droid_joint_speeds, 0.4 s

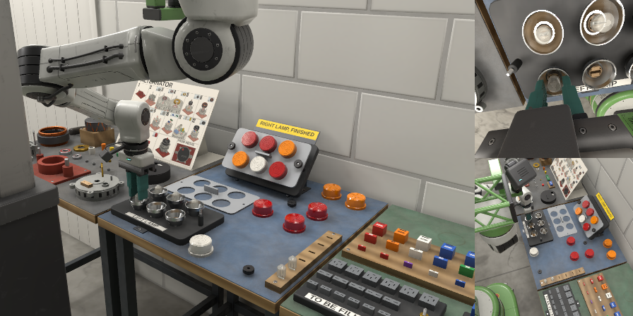R joints -113 81 117 87 -81 -63 21, 496 428 66, 0 0 -100, 1 -100 0, 27. Torso joints 520. Base. Camera -261 -526 613, 73 59 -35, 63 -78 2

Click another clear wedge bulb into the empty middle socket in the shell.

[-0.06, 0.12, -0.08, 0.23, -0.03, -0.10, -0.12, 0.71, 0.000, 0.000, 0.000, 0.000]
